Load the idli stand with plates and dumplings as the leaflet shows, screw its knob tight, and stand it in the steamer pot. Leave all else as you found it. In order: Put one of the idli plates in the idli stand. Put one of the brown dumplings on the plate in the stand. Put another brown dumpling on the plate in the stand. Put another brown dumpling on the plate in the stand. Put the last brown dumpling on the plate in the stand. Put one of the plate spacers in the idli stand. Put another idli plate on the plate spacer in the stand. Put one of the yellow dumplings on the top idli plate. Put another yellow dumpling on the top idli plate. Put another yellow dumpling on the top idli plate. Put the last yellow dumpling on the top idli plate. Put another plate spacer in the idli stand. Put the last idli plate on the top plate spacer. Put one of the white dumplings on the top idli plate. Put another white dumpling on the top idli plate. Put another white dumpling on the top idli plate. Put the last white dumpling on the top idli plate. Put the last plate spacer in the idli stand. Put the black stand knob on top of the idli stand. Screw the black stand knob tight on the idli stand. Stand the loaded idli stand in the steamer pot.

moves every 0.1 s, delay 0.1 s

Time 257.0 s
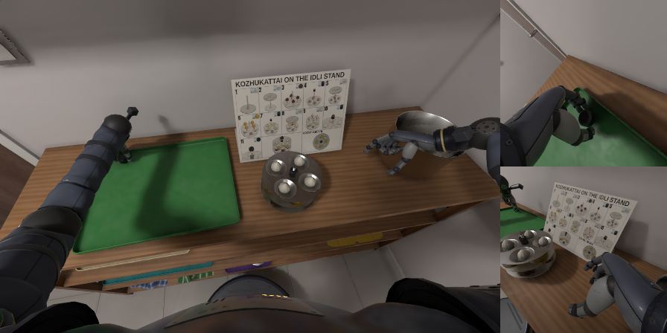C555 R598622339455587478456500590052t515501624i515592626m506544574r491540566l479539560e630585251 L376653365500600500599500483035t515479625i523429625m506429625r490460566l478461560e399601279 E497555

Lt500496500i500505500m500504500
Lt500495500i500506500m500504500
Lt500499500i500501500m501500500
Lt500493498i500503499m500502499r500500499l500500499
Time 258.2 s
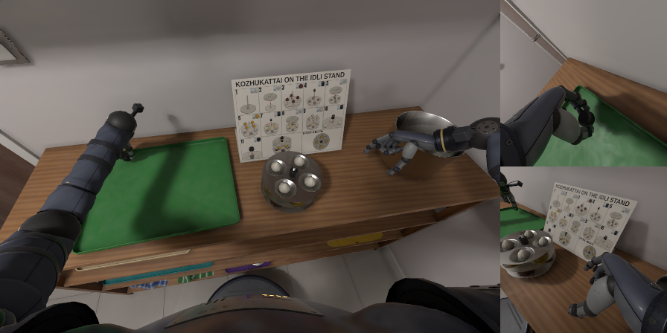C555 R598622339455587478456500590052t515501624i515592626m506544574r491540566l479539560e630585251 L385647363499600500598501479027t515475624i524434625m506433625r490460560l479460554e399602278 E497555

L549486490500507499500
L550487489499508500500
L550487490499508500500r500499498l500499498
L551488490499509500500
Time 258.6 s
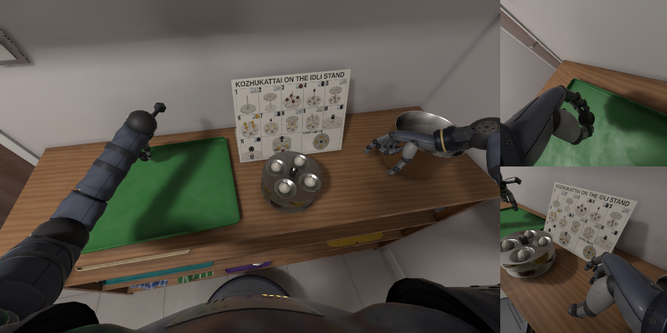C555 R598622339455587478456500590052t515501624i515592626m506544574r491540566l479539560e630585251 L409640358499600500594501466027t515475624i524434625m506433625r490459557l478459552e403607276 E497555

L551488490500509500500e512504504
L551489489500509500500r499498499e513503506
L550489490500510499500
L546490491499509499500
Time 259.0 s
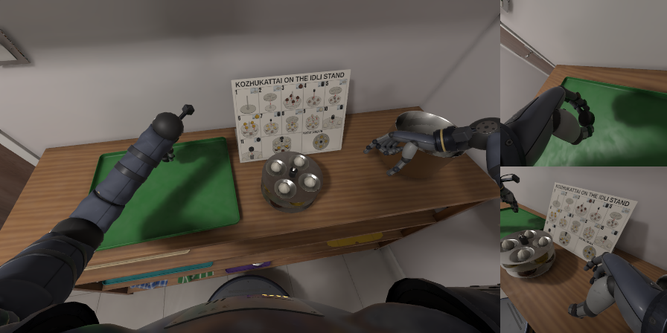C555 R598622340455587478456500590052t515501624i515592626m506544574r491540566l479539560e629585251 L432635354499600501588501453027t515475624i524434625m506433625r490457556l478458551e409609278 E497555

L543491492499508500500e511497511
L543491492500509500500e492474524
L543491491500509499500e485459532
L542491490499508499500e495461532
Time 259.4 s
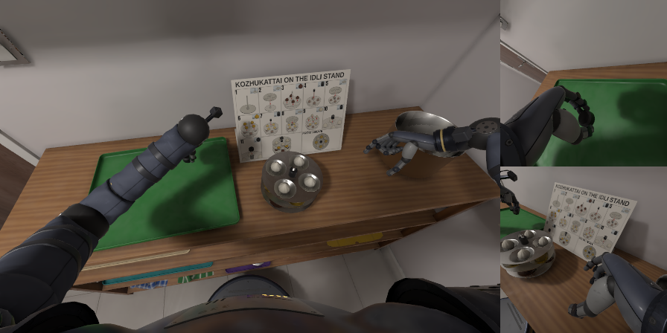C555 R598622340455587478456500590052t515501624i515592626m506544574r491540566l479539560e629585251 L449632350499600501582501443027t515475624i524434625m506433625r490457556l478458551e410605284 E497555

L545490490499509499500e508468530
L549490489499510499500e517472528
L551489489499510500500e524476526
L551489490500510500500e529478523
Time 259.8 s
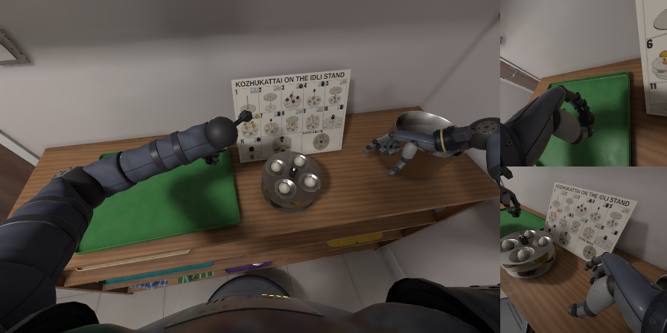C555 R598622339455587478456500590052t515501624i515592626m506544574r491540566l479539560e629585251 L469628346499600500573501432027t515475624i524434625m506433625r490457556l478458551e413590297 E497555

L551490490500510499500e532476522
L551490489499509499500e534471522
L551490489499509500500e537468520
L551489490500509500500e539465517
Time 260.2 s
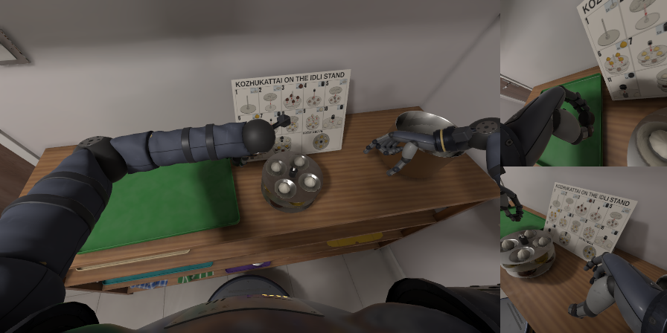C555 R598622339455587478456500590052t515501624i515592626m506544574r491540566l479539560e630585251 L492623341499600500563500422027t515475624i524434625m506433625r490457556l478458551e427579307 E497555

L551489489500509499500e541464513
L549490489500509499500e541473507
L546490490500508500500e541487501
L543491491499506500500e538494498
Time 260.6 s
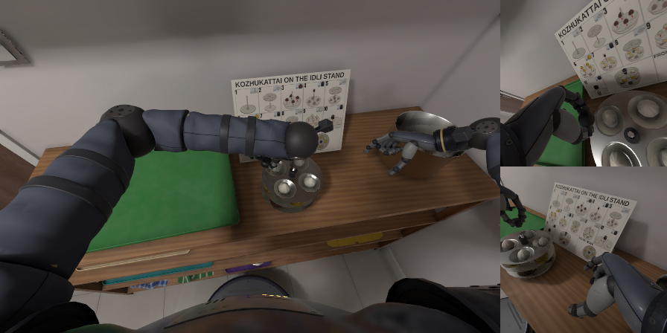C555 R598622340455587478456500590052t515501624i515592626m506544574r491540566l479539560e629585251 L517619336499600500550501414027t515475624i524434625m506433625r490457556l478458551e450564313 E497555

L537492492500505499500
L530493494500504499500
L522495495500503500500
L514497496500502500500
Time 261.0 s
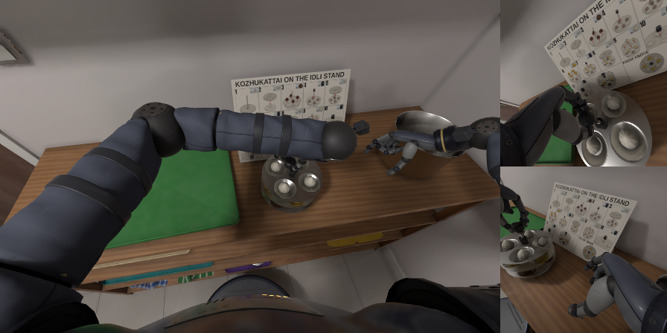C555 R598622339455587478456500590052t515501624i515592626m506544574r491540566l479539560e629585251 L530615333499600500545500411027t515475624i524434625m506433625r490457556l478458551e460563311 E497555

L507498498
hold
hold
hold
L499500500
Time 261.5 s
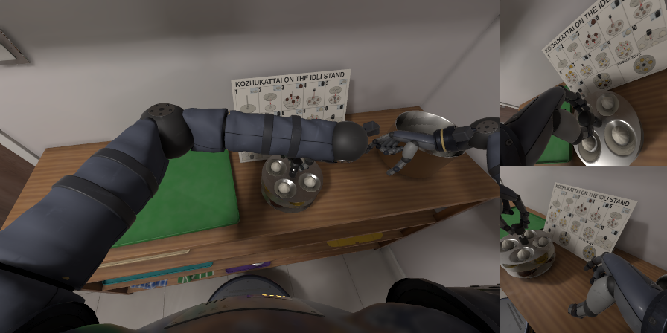C555 R598622339455587478456500590052t515501624i515592626m506544574r491540566l479539560e629584251 L533615333499600500544500410027t515475624i524434625m506433625r490457556l478458551e464563311 E497555

hold
L499500500
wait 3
L499501500
L499502500
L500503500
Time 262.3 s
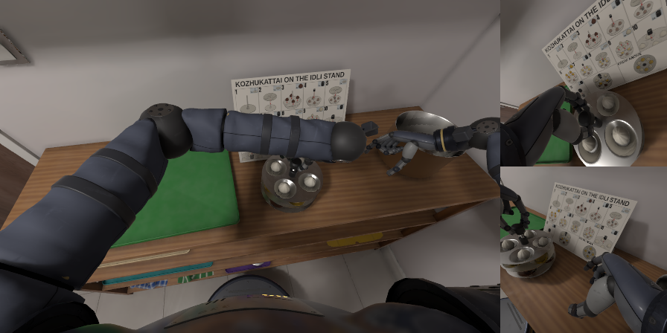C555 R598622339455587478456500590052t515501624i515592626m506544574r491540566l479539560e629585251 L532615333499600500544500410027t515475624i524434625m506433625r490457556l478458551e463563311 E497555

L500504500
L500505500
L500504500
L500504500
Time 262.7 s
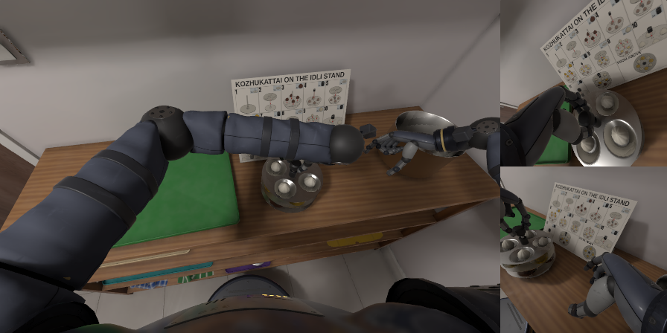C555 R598622339455587478456500590052t515501624i515592626m506544574r491540566l479539560e629585251 L532617333499600500544500410027t515475624i524434625m506433625r490457556l478458551e463564310 E497555

L500504500
L499503500
L499502500
L499503500
L499504500
L499504500
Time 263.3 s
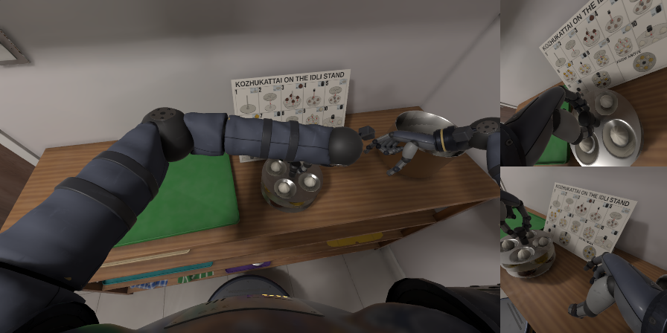C555 R598622340455587478456500590052t515501624i515592626m506544574r491540566l479539560e629585251 L533618333500600500544500410027t516475624i524434625m507433625r490457556l478458551e463565311 E497555

L499500500
hold
hold
hold
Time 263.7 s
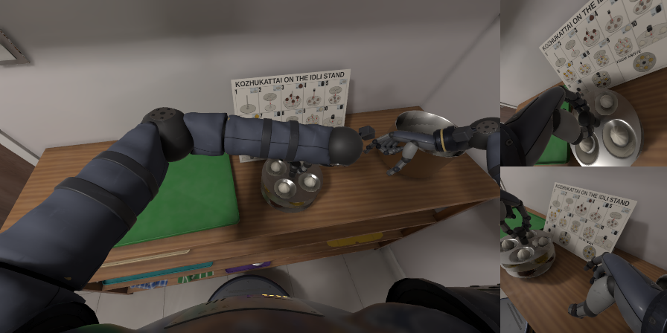C555 R598622340455587478456500590052t515501624i515592626m506544574r491540566l479539560e629585251 L532618333500600500544500410027t516475624i524434625m507433625r490457556l478458551e463565310 E497555

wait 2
L499500500500508500500
L499500500500519500500
L499501500500532500500e471504505
L499501500500543500500e460515503
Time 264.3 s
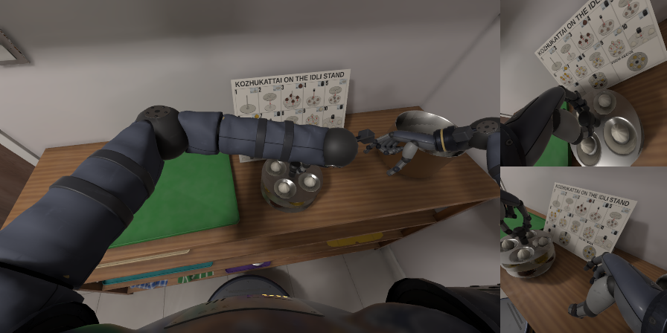C555 R598622340455587478456500590052t515501624i515592626m506544574r491540566l479539560e629585251 L532618333499600500525500403027t516475624i524434625m506433625r490457556l478458551e456565312 E497555

L499500500500548499500
L499501500500549499500
L499501500500549500500
L499501500499548500500
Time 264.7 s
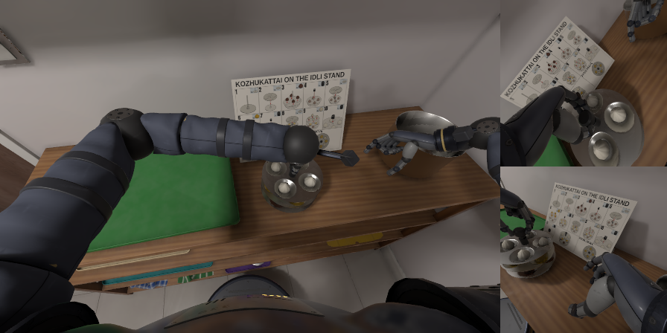C555 R598622340455587478456500590052t515501624i515592626m506544574r491540566l479539560e630584251 L533618333500600500463500407027t517475624i524434626m506433625r489457556l478458551e442566313 E497555

L499501500499546500500
L499500500500543499500i498509498
L499500500500540499500
L499501500500538500500
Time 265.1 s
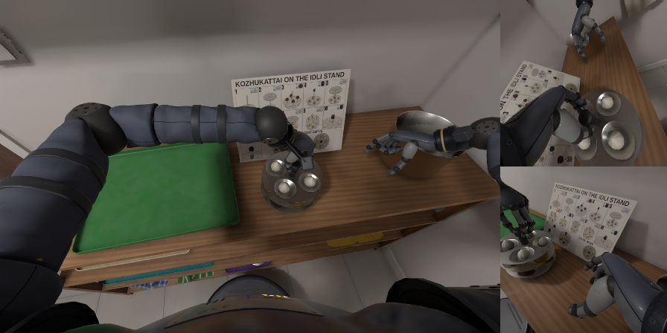C555 R598622339455587478456500590052t515501624i515592626m506544574r491540566l479539560e629584251 L533618333499600500409500459027t517475624i524433626m506433625r489457556l478458551e431563312 E497555

L499501500499537500500
L499500501499538500500
L499501501499540500500
L499501501499542500500
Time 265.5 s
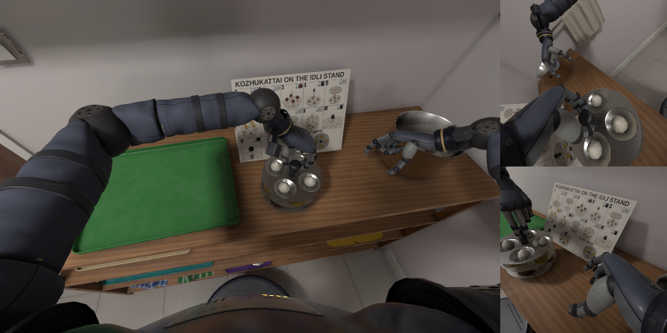C555 R598622340455587478456500590052t515501624i515592626m506544574r491540566l479539560e629584251 L533618333499600501401499516027t517475624i523433626m506433625r489457556l478458551e437567312 E497555

L499501500499546500500t498486496e540499501
L499501500500549501500
L499501501500550501500
L499500501499538500500
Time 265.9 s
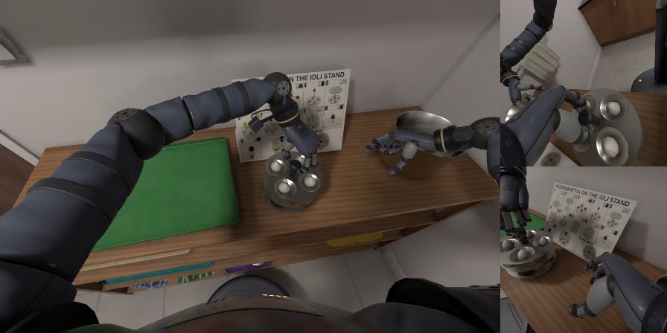C555 R598622340455587478456500590052t515501624i515592626m506544574r491540566l479539560e629584251 L533618333500600501435499576027t516475624i523433626m506433625r489457556l478458551e457566312 E497555

L499500500499518500500
hold
hold
hold
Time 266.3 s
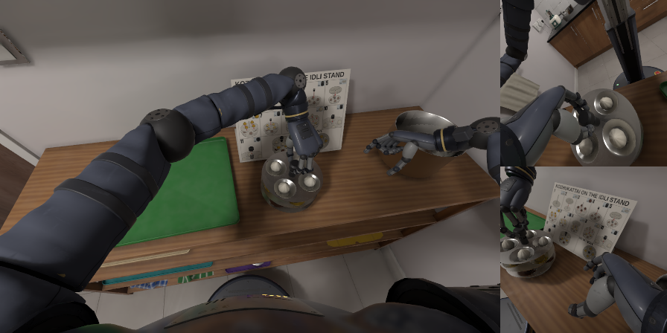C555 R598622340455587478456500590052t515501624i515592626m506544574r491540566l479539560e629584251 L532618333501600500456501590027t516475624i523433626m506433625r489457556l478458551e463565310 E497555

Ri500501500
Rt500497500i502505500m499501511
Rt500492500i505509500m499512532
Rt500489499i506511499m499541546
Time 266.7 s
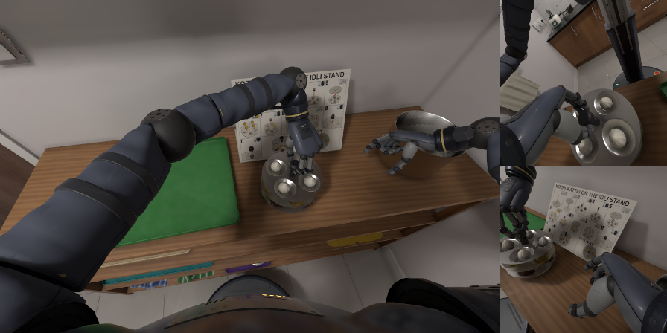C555 R598622340455587478456500590053t515500624i516594626m506543577r491540566l479539560e629584251 L532618333500600500456500590027t515475624i523433626m506433625r489457556l478458551e463565310 E497555

Rt500491499i506508499m501554537
Rm501543517
Rm501526502
hold
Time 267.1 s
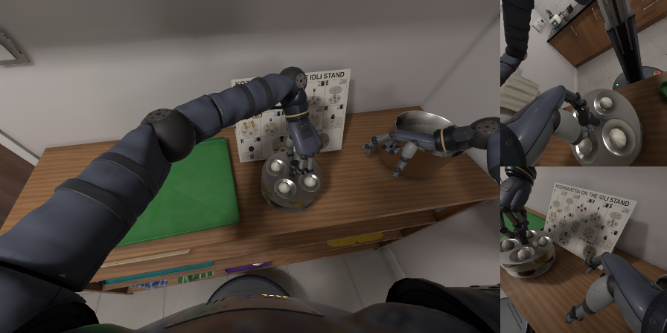C555 R598622340455587478456500590096t515488623i523605625m506598627r491540566l479539560e629584251 L532618333500600500456500590027t515475624i523433626m506433625r489457556l478458551e463565310 E497555

hold
R494498500500496499500t500508501i500492500m500492499 Lt500493499i500505499m500503499
R487496499501491498500t500511501i500488500m500489499 Lt500499500i500501500m500501500
R483494499502487498500t500514501i500488500m500488500 L500498501t500501500i500498500m500498500
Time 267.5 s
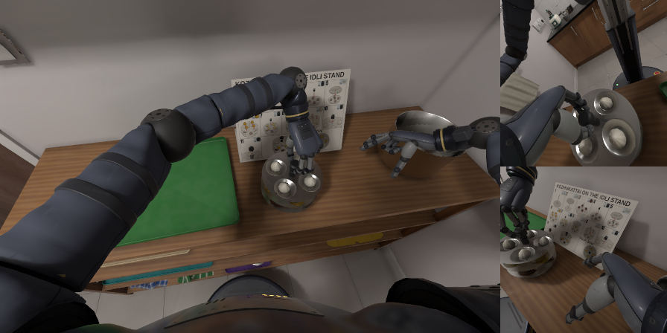C555 R597621339456587477454500589096t515490624i523602625m506603625r491540566l479539560e629585252 L532618333500600500456500590027t515475624i524433626m506433625r489457556l478458551e463565310 E497555

R481494499502485497500t500512500i500488500m500487500 L500496501t500502500i499497500m500497500
R480493499502483497500t500512500i500487500m500488500 L500492500t500504500i499496500m500496500
R480492499502483497500t500513500i500488500m500488500 L499486500t500508500i500491500m500493500r500501502l500501501e499490503
R481492499503483497500t500506500i500499500m500498500r500500499l500500499 L499480500t500515500i500484499m500486500r501504503l501503503e498486503
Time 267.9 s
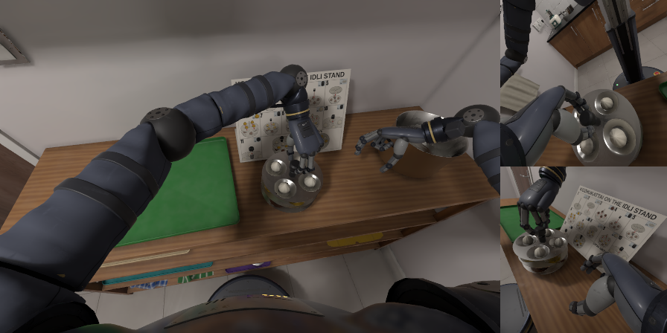C555 R588618338467590470432500574059t515509624i523582625m506584625r491540566l479539560e626586260 L532616333500600500456500590035t515479624i523429626m506428625r490457556l478458551e463563311 E497555

R482493498503482498500t501519497i500493499m500492498r500500498l500500498 L498477499500499501500t500519500i500481499m500481500r500501505l500501504
R482494498503482498500t500503500i500498500m500496500r499500500l501500500 L493483498500494501500t500514500r500501504l500501503
R483494499503483498500t500513498i500490499m500491499r499500499l500500499 L487493499499489502500r500499505l501501505
R482493499503483498500t499494501i500501500m500500501r500500501l500500501 L482498499498485502500
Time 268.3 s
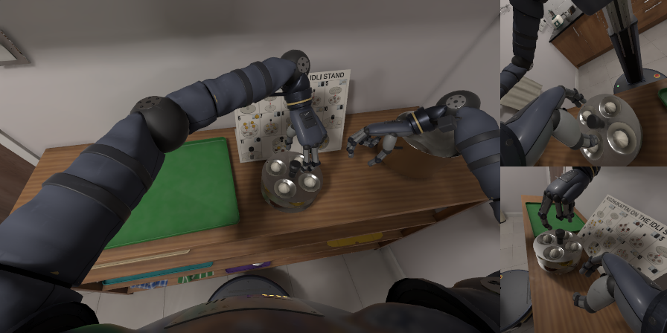C555 R582616338478592467417500556039t516523623i523576625m506577624r490540565l479539559e623587266 L531608333499600500453500588072t515497625i523409625m506410626r490459560l478460555e459560312 E497555

R482493499503483498500 L480500498498483503500r500499503l501500504
R483494498504483499500i500504501 L480502498497483503500i501500500r500500502
R484495497504483499500 L482502498497483502500e469502501
R485495497504483499500 L483503499497482502500r500501501e468502499
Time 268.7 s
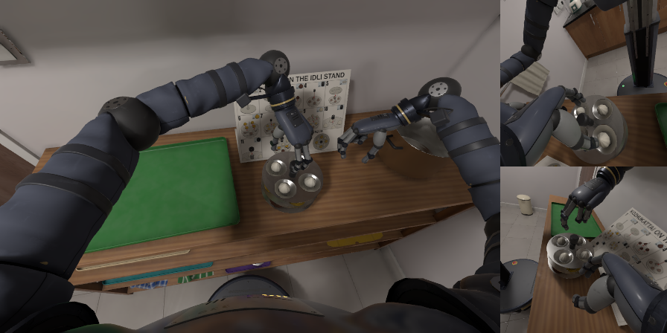C555 R574613337490594468404500529045t515517624i523577625m506577625r490540566l479539560e619589275 L522608332495600495430500572076t515499624i524408625m506408625r490459565l479461560e442562313 E497555

R484494498503482499500 L484503499497482502500e471503498
R484494498503482499500e492495516 L484503499496482502500e472502497
R484495498504483500500e496491514 L483503499496482502500
R485495498504483501500e497490513 L484503499497482502500
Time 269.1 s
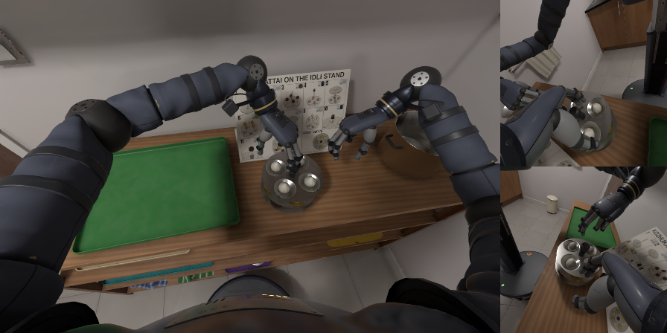C555 R568611336499596471400500505045t515517624i523577626m506577625r490540566l479539560e615588281 L516609331494599490415500553076t515499624i524408625m506408625r490460566l479461560e432562312 E497555

R485495497504483501500e495490514 L485503498497483502500
R485495497504483501500e495490513 L485503499496483501500
R484496498504483501500e494490514 L485504499496482500500
R484496498503483501500e494490514 L484504499496482500500
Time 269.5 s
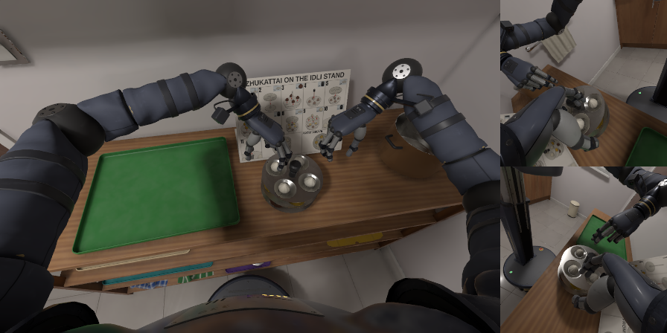C555 R561609336505598479403500475045t515517624i523577626m506577625r490540566l479539560e613583288 L508611330496598482403500524076t515499624i524408625m506408625r490460566l479461560e417563309 E497555

R484496498503483501500e493490514 L484504499496482501500
R484496497504483502500e493490513 L485504499496482501500
R485496497503483502500e493489513 L486503499497483500500
R485496497503483502500e492490513 L485503499497483499500
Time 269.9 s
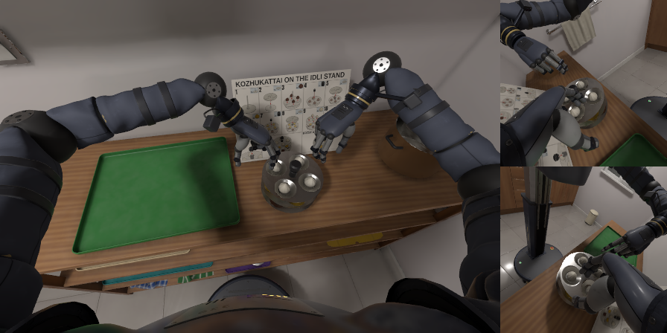C555 R555608335508599485412500453045t515517624i523577626m506577625r490540566l479539560e611579293 L502612330500597476400500500076t515499624i524408625m506408625r490460566l479461560e409563306 E497555

R483497498503483502500e491490513 L485504499496482499500
R482498498503483503500e490490513 L484504499496482499500
R483498498503483503500e491489512 L484504498496483499500
R483499497502482503500e489490513 L485504498496483499500
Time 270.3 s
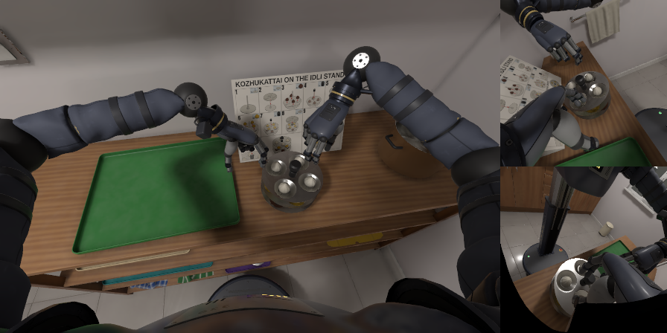C555 R547606334508599492427500432045t515517624i523577626m506577625r490540566l479539560e607575298 L496614329508596472404500473076t515499624i524408625m506408625r490460566l479461560e399562300 E497555

R482500497502483503500e488490513 L485504498497482498500
R482501497502483503500e488490512 L484504499497482498500
R483503497502484503500e488491511 L484505498497482498500
R485506498502486503500e490492509 L484504498497482498500
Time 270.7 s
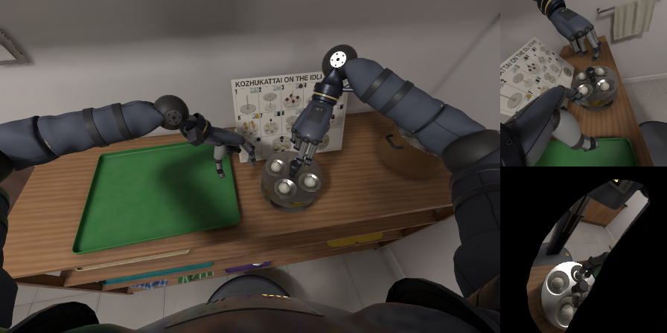C555 R539606333504600497448500415045t515517624i523577626m506577625r490540566l479539560e601570304 L489616328519594470415500448076t515499624i524408625m506408625r490460566l479461560e390561293 E497555

R488507499501489503500e491493508 L484504498497483498500
R491507499500491502500e492496506 L484505498497483497500
R493506499501493502500e493501504 L483505498497482497500
L482505497498482497500
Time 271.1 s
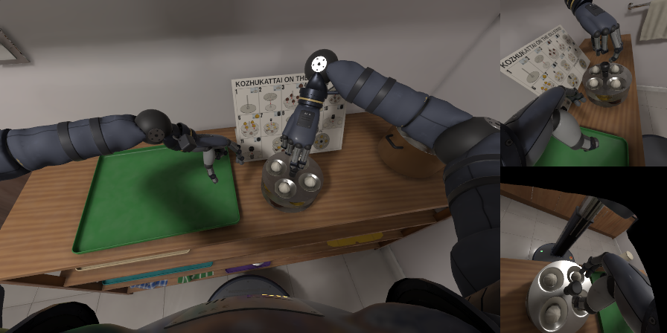C555 R534609333501600499464500407045t515517624i523577626m506577625r490540566l479539560e597567308 L483618328530591473432500427076t515499624i524408625m506408625r490460566l479461560e382561286 E497555

R499501499500499500500 L482505497498482497500
R500500499 L482505497498483497500
L483505497498484497500
L484505498498485497500
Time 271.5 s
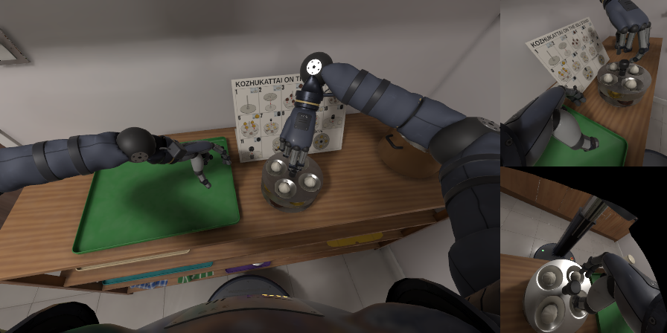C555 R533610333500600500468500405045t515517624i523577626m506577625r490540566l479539560e596568308 L475620327541589479454501411076t515499624i524408625m506408625r490460566l479461560e375562276 E497555

L485505498499488498500
L488503498500491498500
L491502498499493498500
L495501499499496499500
